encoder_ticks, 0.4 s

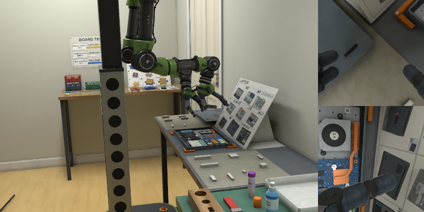R joints -10 -15 105 -2 -111 0, 370 -178 930, 34 2 -94, 93 17 34, 44, tips 0 17 128, 12 79 145, -12 78 145. L joints -19 -18 94 42 -76 36, 357 35 881, 43 -28 -86, -74 -65 -16, 79, tips 0 49 146, 12 -48 147, -12 -48 147. Torso joints 830. Base. Camera -189 -1843 1327, 17 96 -20, 98 -18 -4
1931,1881,3244,2025,787,2052,44,0,17,128,12,79,145,-12,78,145,1836,1847,3116,2520,1184,2463,79,0,49,146,12,-48,147,-12,-48,147,830,0,0,2048

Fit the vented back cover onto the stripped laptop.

1904,1899,3206,2210,840,2279,43,0,17,128,12,78,145,-12,78,145,1939,1851,3098,2563,1190,2437,80,0,49,146,12,-48,147,-12,-48,147,830,0,0,2048
